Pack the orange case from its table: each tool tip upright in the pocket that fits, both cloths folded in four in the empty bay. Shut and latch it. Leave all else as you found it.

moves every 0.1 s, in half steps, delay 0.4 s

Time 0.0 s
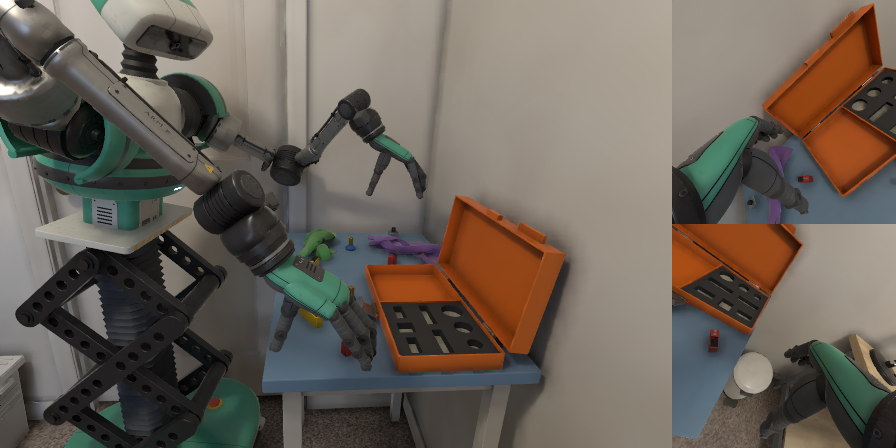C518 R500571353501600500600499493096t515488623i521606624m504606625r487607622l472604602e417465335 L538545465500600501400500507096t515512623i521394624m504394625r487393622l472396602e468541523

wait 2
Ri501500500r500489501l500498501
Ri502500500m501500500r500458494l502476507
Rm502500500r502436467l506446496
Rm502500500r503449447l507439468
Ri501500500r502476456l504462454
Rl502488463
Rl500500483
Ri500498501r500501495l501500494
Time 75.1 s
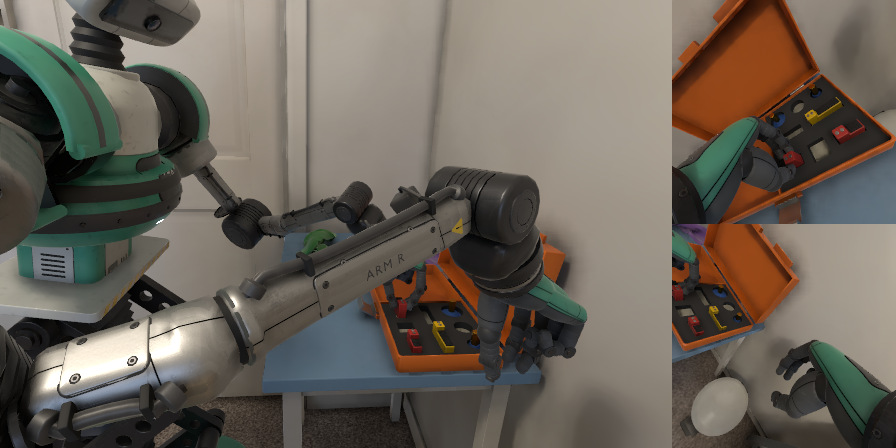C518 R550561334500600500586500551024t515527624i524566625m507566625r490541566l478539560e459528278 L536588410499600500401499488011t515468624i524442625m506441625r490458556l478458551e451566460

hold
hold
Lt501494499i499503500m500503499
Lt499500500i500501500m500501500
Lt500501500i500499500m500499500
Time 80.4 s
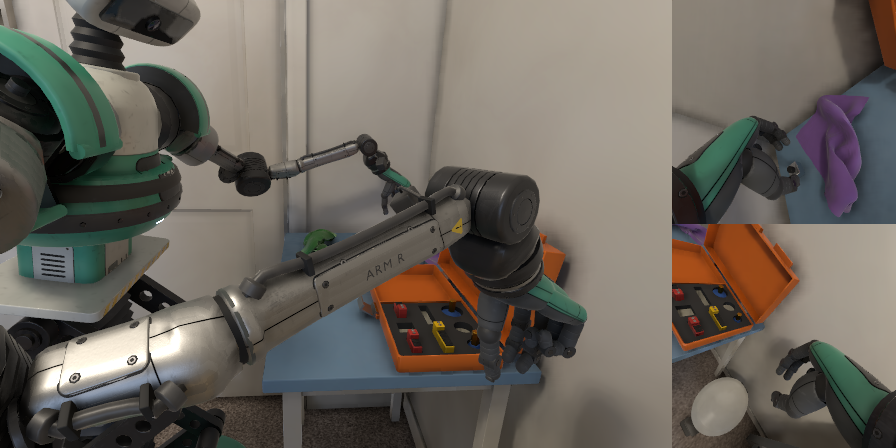C518 R550561334500600500586500551024t515527624i524566625m507566625r490541566l478539560e459528278 L549572523497599513401500484046t515484625i524423626m507423626r490460566l478460559e445543500

L501514510
L500506504502500500500
hold
hold
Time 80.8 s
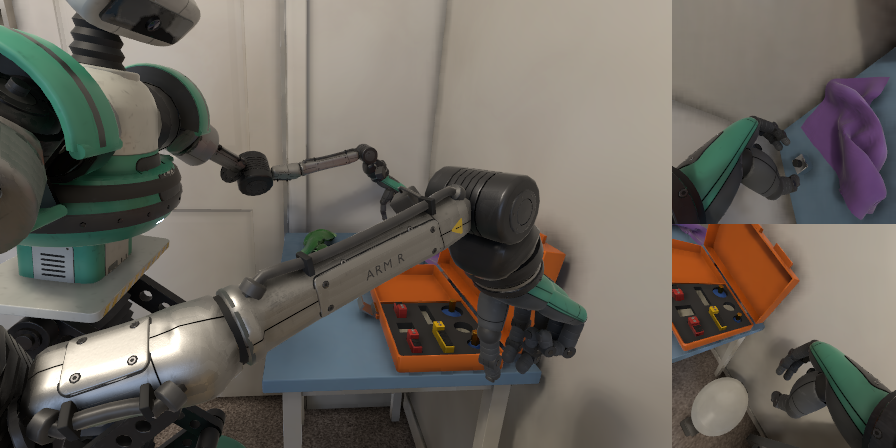C518 R550561334500600500586500551024t515527624i524566625m507566625r490541566l478539560e459528278 L549580531497599513401499484046t515484625i524423626m507423626r490460566l478460559e447543499

hold
hold
L500506500i500501500m500501500
L500514500500498500500
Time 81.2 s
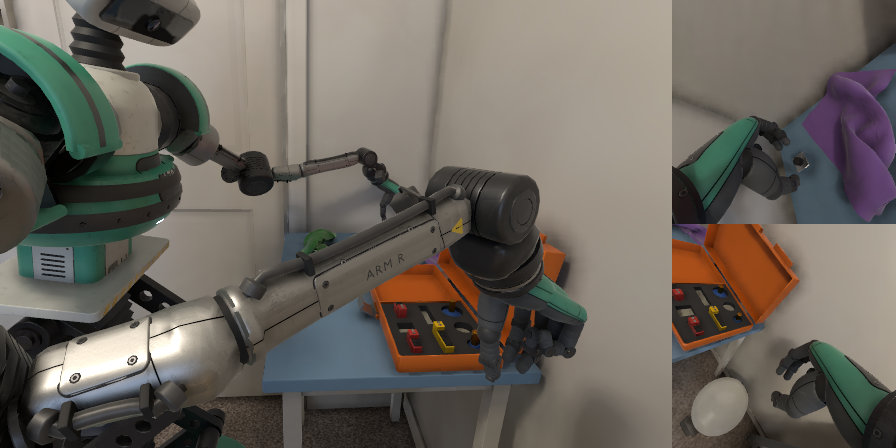C518 R550561334500600500586500551024t515527624i524566625m507566625r490541566l478539560e459528278 L549582533498599514401500484046t515484625i524423626m507423626r490460566l478460559e447543499

L500524498500496500500
L500532498500496500500t500499500
L498534500
L498530500
L500522500
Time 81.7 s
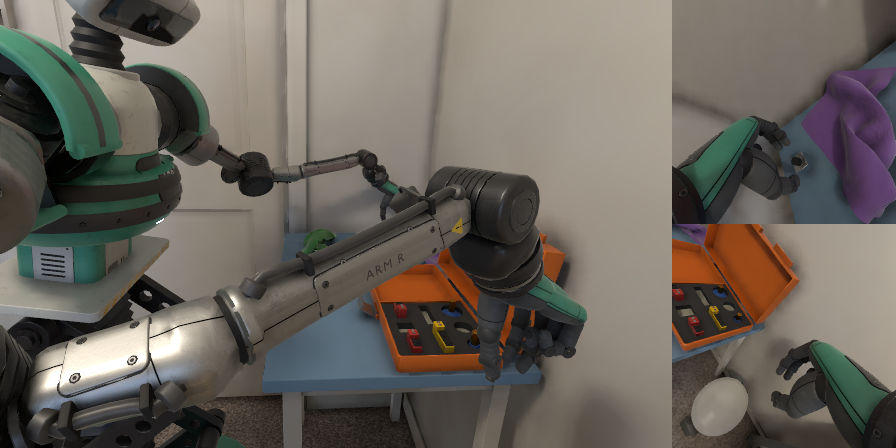C518 R550561334500600500586500551024t515527624i524566625m507566625r490541566l478539560e459528278 L550584533498599514401500483045t515484625i524423626m507423626r490460566l478460559e447543498

L500514500
L500506500
hold
hold
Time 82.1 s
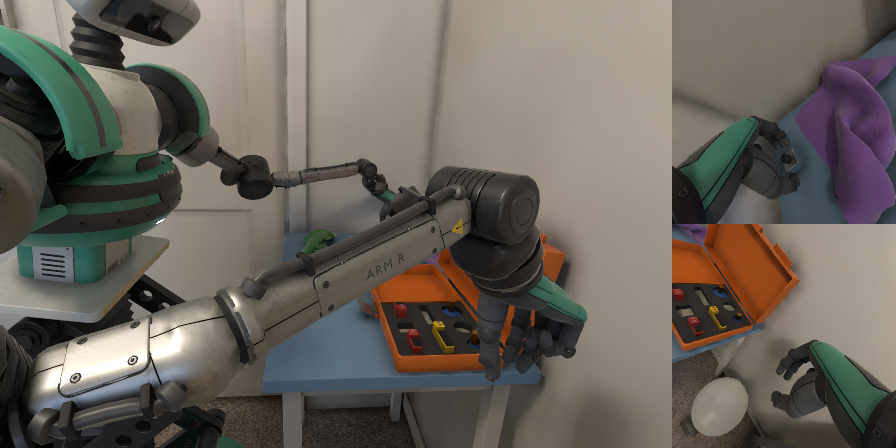C518 R550561334500600500586500551024t515527624i524566625m507566625r490541566l478539560e459528278 L549591532497599514402500482044t515483625i524423626m507424626r490460566l478460559e447545497

hold
hold
hold
L500498500
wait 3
Lt500495500i500506500m500506500
hold
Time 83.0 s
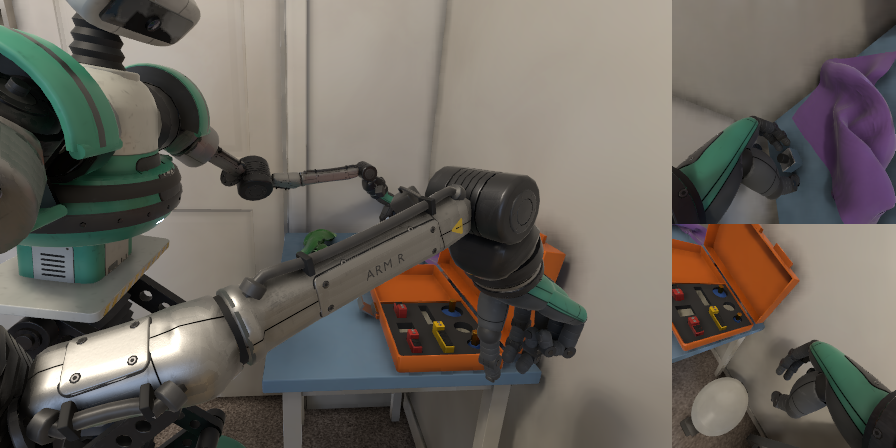C518 R550561334500600500586500551024t515527624i524566625m507566625r490541566l478539560e459528278 L550592533497599514402500482044t515483625i524423626m507424626r490460566l478460559e447546497

Lt500495500i500507500m500506500
Lt500495500i500507500m500506500
Lt500496500i500507500m500506500
Lt500495500i500507500m500506500
Lt500495500i500507500m500506500
Lt500498499i499503499m500502499
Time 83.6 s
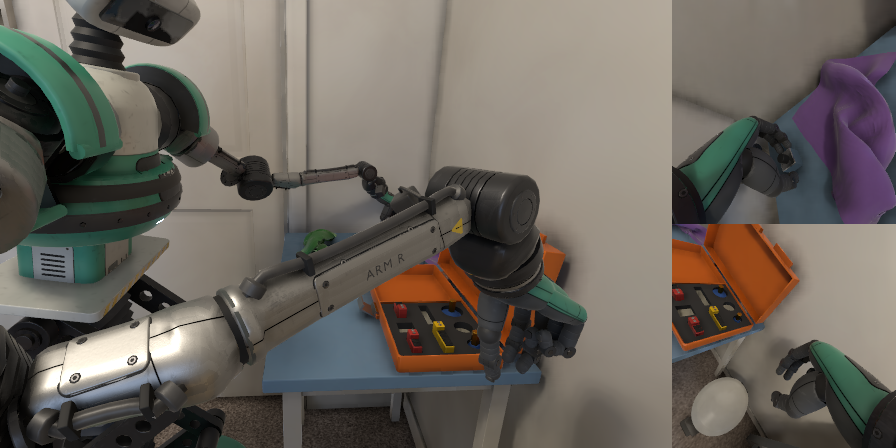C518 R550561334500600500586500551024t515527624i524566625m507566625r490541566l478539560e459528278 L550592533497599514402500482034t515479625i524429626m507429626r490460566l478460559e447546497

Lt501491498i499505498m499504498r500500499
Lt501484496i498507497m499506497r500500497l501500498
Lt502480495i499509497m499507497
Lr500500497l501499497
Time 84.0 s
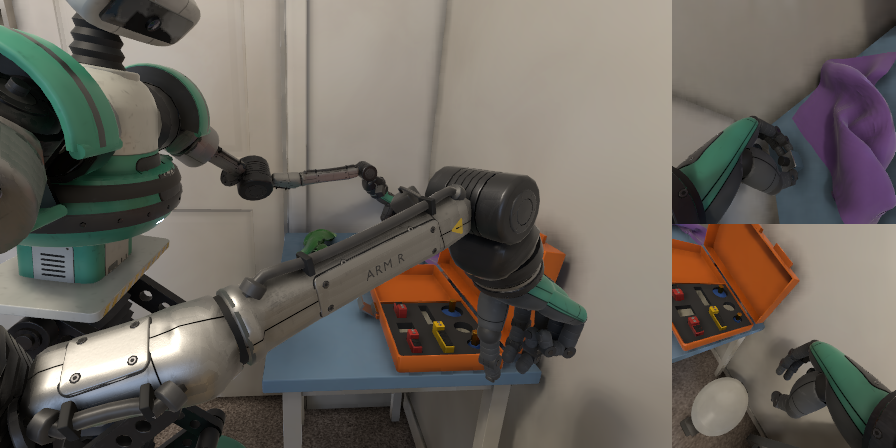C518 R550561334500600500586500551024t515527624i524566625m507566625r490541566l478539560e459528278 L550592533497599514402500482025t515476625i525436626m507435626r490460566l478460559e447546497

Li499510497m500509497r500500497
Ll500500498
Li498510497r500500497l500500498
hold
